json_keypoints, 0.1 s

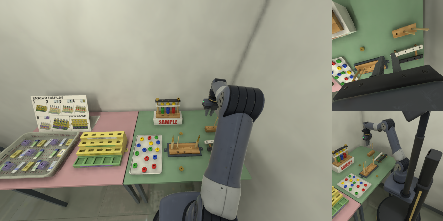R 584 -163 217, 0 1 -100, 0 -100 -1, 22. Base. Camera 26 150 739, 76 -3 -65, -3 -100 0
{"arm": {"points": [584.2, -164.0, 337.3, 584.1, -142.1, 217.5, 584.1, -183.9, 217.1]}, "base": [0.0, 0.0, 0.000]}

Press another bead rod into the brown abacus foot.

{"arm": {"points": [599.7, -211.4, 324.5, 599.3, -188.0, 204.7, 599.7, -232.8, 204.4]}, "base": [0.1, -0.1, 0.000]}
